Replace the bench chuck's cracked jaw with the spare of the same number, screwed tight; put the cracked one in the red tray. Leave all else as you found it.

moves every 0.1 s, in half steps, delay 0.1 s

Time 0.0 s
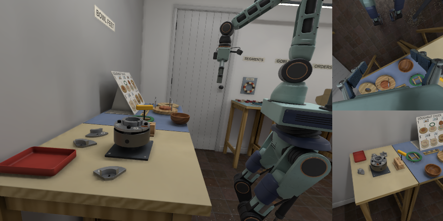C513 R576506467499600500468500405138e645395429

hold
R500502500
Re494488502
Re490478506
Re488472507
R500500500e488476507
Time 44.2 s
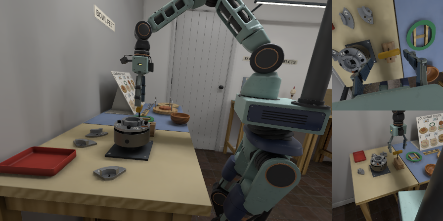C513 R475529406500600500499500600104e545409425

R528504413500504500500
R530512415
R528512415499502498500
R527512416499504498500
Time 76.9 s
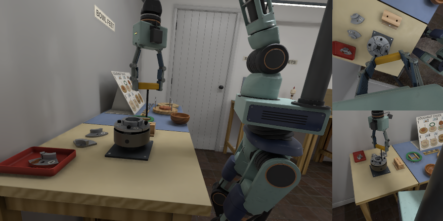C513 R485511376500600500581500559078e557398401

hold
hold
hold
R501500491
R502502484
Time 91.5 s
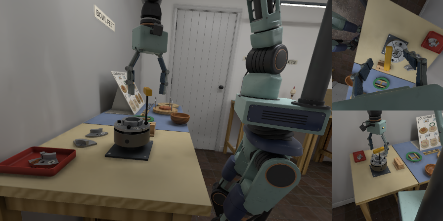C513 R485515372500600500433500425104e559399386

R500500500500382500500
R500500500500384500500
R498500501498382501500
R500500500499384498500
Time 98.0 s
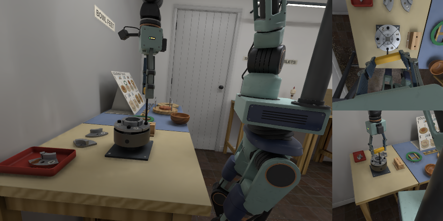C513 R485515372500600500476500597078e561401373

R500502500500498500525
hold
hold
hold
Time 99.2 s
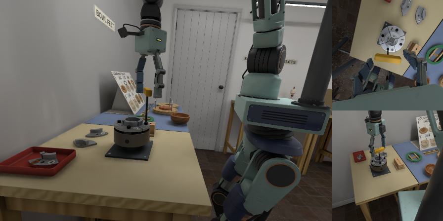C513 R485515372500600500425500566104e560400378

R500500500500380500500
R500500500497384499500
R500500500497384499500
R501500502500384500500
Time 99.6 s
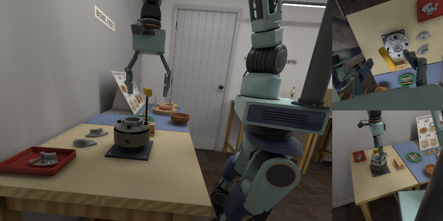C513 R485515372500600500402500482104e559399383

R500500500500382500500
R500500500498382501500
R498500501498382501500
R500500500500382500500
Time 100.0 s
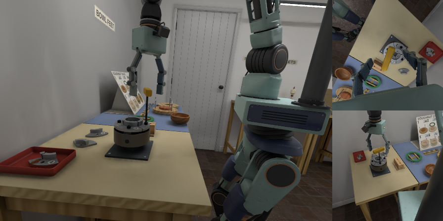C513 R485515372500600500453500412104e558399388

R500500500500384500500
R500500500499384498500
R500500500499384498500e496502510
R500500500500384500500
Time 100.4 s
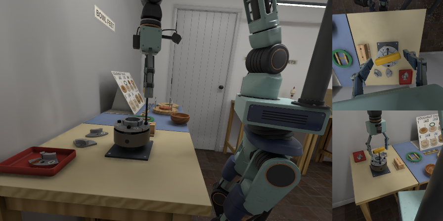C513 R485515372500600500538500408104e557399391

R500500500500384500500
R500498500500382500500
R500500500497382499500
R500500500497382499500
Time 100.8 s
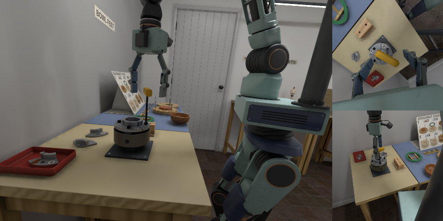C513 R485515372500600500596500471104e556399395

R500500500500382500500
R500500500500382500500
R500500500500380500500
R501500502498382501500
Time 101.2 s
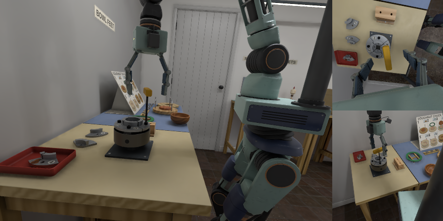C513 R485515372500600500582500557104e555399399

R500500500498384501500
R500500500500384500500
R500500500500394500500
R500500500500416500500
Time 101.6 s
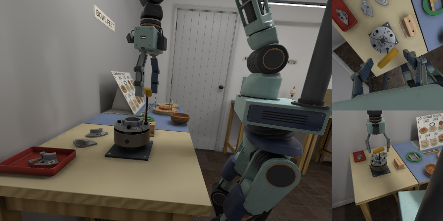C513 R485515372500600500509500600104e554400404

R500498500500444500500e497500503
R500500500500474500500
hold
R500500500
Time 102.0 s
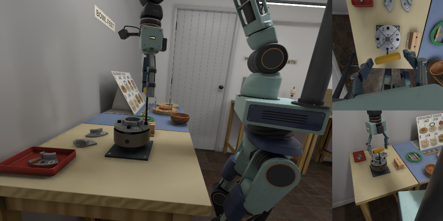C513 R485515372500600500475500597104e553400405

hold
R500500500500502500460
R500500500500500500460
R500500500500500500460
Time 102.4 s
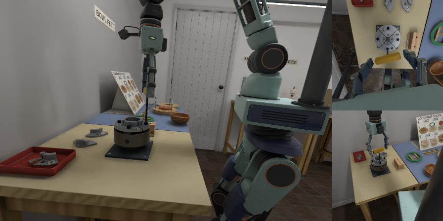C513 R485515372500600500475500597096e553400405

R500500500500500500460
R500500500500500500460
R500500500500500500490
R500500500500500500490
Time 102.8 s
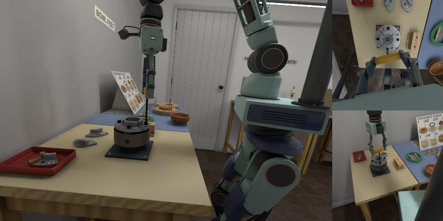C513 R485515372500600500475500597079e553400405

R500500500500500500490
R500500500500516500500
R500500500500544500500
R500500500500572500500
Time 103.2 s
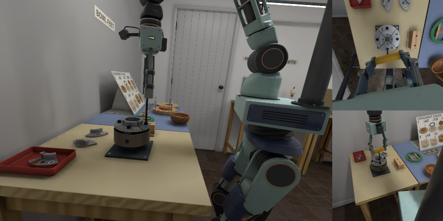C513 R485515372500600500490500600078e554400404

R500500500500598500500
R500502500500612500500
R500502500502616499500
R500502500502618499500
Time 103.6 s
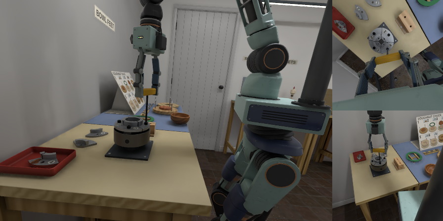C513 R485515372500600500565500576078e555399400

R500502500502618499500
R500502500500616500500
R500502500502618499500
R500502500502616499500
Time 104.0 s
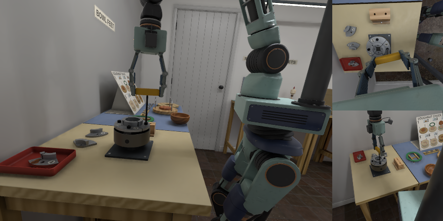C513 R485515372500600500599500487078e556399396

R503502501502620499500
R503502501502618499500
R503502501502618499500
R500502500501616497500
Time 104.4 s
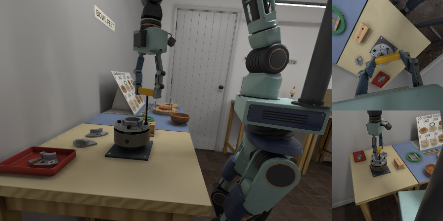C513 R485515372499600500552500415078e558398392

R500502500501616497500
R502502499501620497500e505504474
R503502501502616499500
R502502499502616499500
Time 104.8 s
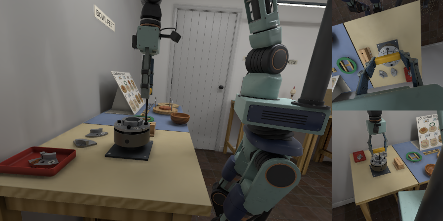C513 R485515372499600500477500403078e559399388

R502502499499618498500
R502502499499620498500
R502502499501616497500
R502502499501618497500
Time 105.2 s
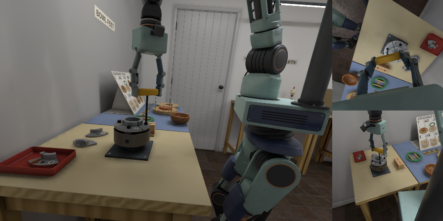C513 R485515372499600500410499456078e560399384

R502502499499620498500
R502502499499606498500
R502502499501586497500
R501502497501558497500
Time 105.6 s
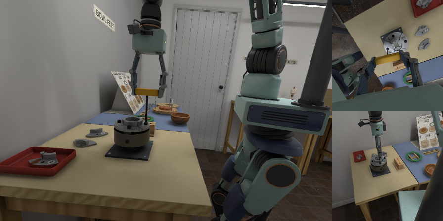C513 R485515373500600500406500533078e560400380

R502502499500526500500
hold
R502502499
hold
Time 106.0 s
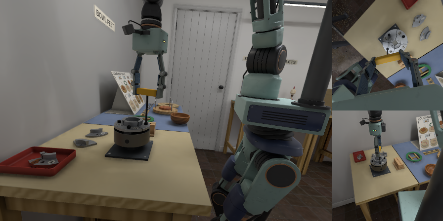C513 R485515373499600500410499544078e561400379

R501502497499498498525
hold
hold
hold
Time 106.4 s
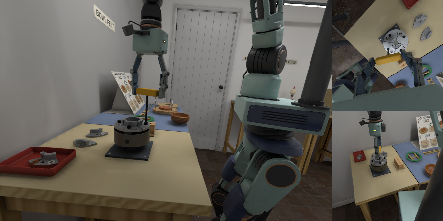C513 R485515372500600500410500543103e560400379

hold
hold
R498500501500486500500
R501500502500462500500
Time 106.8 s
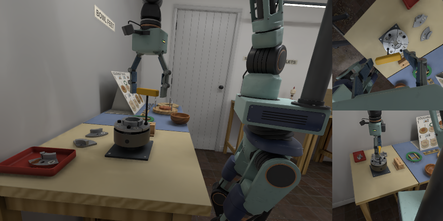C513 R485515372500600500408500540104e560400380

R501500502500432500500
R500500500500402500500
R497498499500388500500
R498498501500384500500
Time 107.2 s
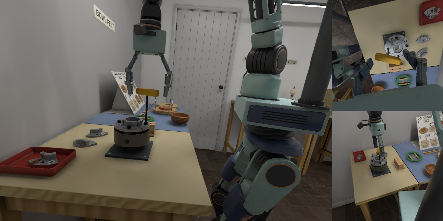C513 R485515372500600500403500475104e559399383

R500500500497382499500e495498515
R500500500497380499500
R500500500500382500500
R501498502500382500500
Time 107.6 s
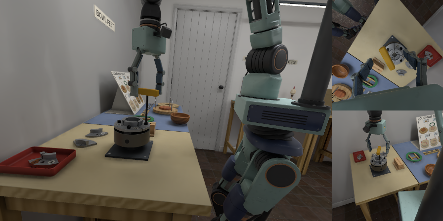C513 R485515372500600500460500408104e558399387

R501500502500384500500
R498500501498382501500
R500500500499382498500
R500500500500382500500
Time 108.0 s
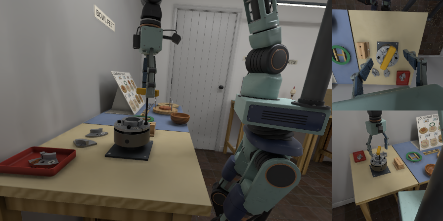C513 R485515373500600500546500411104e557399391

R499500498500396500500
R500500500500418500500
R500500500499448498500
R500500500500476500500
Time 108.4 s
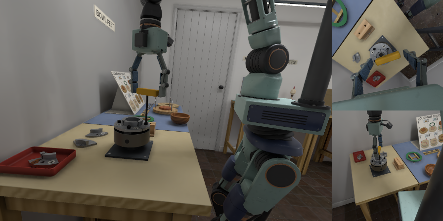C513 R485515372500600500589500455104e556399394

hold
hold
hold
R500500500499500498460
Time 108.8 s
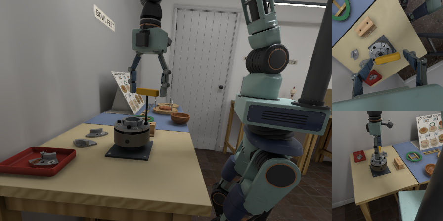C513 R485515372500600500590500457104e557399394

R500500500499500498460
R500500500500500500460
R500500500500500500460
R500500500500500500460
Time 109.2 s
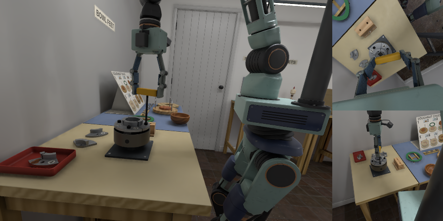C513 R485515372500600500590500457079e556399394

R500500500500500500490
R500500500500500500490
R500500500500500500490
R500500500500514500500
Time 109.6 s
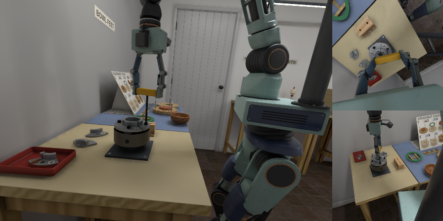C513 R485515372500600500590500457079e556399394

R500500500500536500500
R500502500500564500500
R500502500501590502500
R500502500501606502500
